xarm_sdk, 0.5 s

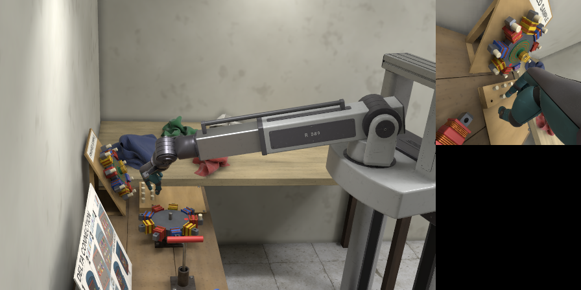R 628 -380 96, -25 -8 -96, 35 -94 -1, 9, tips 15 28 122, 15 67 123, 6 36 86, -9 31 78, -18 32 70. Base. Camera 1131 1182 986, -39 -83 -40, -91 40 7
arm.set_servo_cartesian([628.1, -379.6, 95.5, -179.5, 15.3, 20.4])
arm.set_gripper_position(82)
arm.move_thumb(15.0, 27.9, 122.0)
arm.move_index(15.2, 67.4, 122.9)
arm.move_middle(6.4, 36.1, 86.4)
arm.move_ring(-8.8, 31.1, 78.0)
arm.move_little(-18.2, 32.0, 69.8)
base.move(0.0, 0.0, 0.0)

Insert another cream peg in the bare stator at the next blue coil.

arm.set_servo_cartesian([649.2, -423.2, 59.9, -180.2, 15.1, 29.9])
arm.move_thumb(15.0, 27.6, 122.1)
arm.move_index(15.1, 67.3, 123.0)
arm.move_middle(6.4, 36.2, 86.5)
arm.move_ring(-8.8, 31.0, 77.4)
arm.move_little(-17.7, 31.8, 69.8)
base.move(-0.1, 0.1, 0.0)
